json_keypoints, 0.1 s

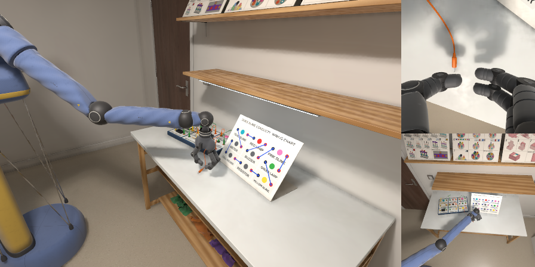R 548 -1066 60, 0 -1 -100, 5 -100 1, 20, tips 0 -22 158, 15 21 160, -15 20 160. Base. Camera -237 -1594 691, 74 52 -42, 58 -81 1
{"arm": {"points": [547.9, -1065.7, 180.3, 547.4, -1046.3, 60.2, 549.2, -1086.5, 60.5], "thumb": [0.0, -22.2, 158.4], "index": [15.2, 20.8, 160.1], "middle": [-15.2, 20.4, 159.7]}, "base": [0.0, 0.0, 0.000]}

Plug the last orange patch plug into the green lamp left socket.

{"arm": {"points": [550.8, -1060.3, 175.9, 550.2, -1040.7, 55.8, 552.1, -1081.3, 56.0], "thumb": [0.0, -22.1, 158.4], "index": [15.2, 20.8, 159.6], "middle": [-15.2, 20.4, 159.2]}, "base": [0.1, 0.0, 0.001]}
